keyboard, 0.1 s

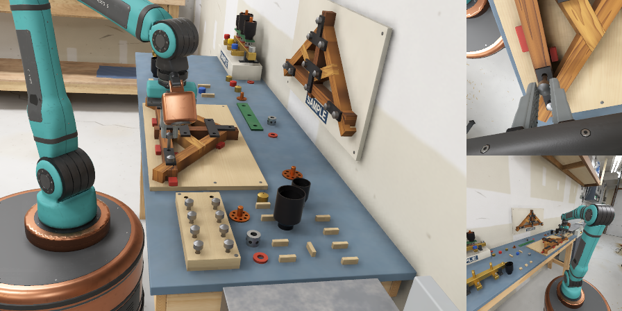R -105 466 1049, 0 100 0, 98 0 20, 16. Base. Camera 560, 5 44 90, 99 -10 0

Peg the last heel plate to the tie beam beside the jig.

> f1 x16
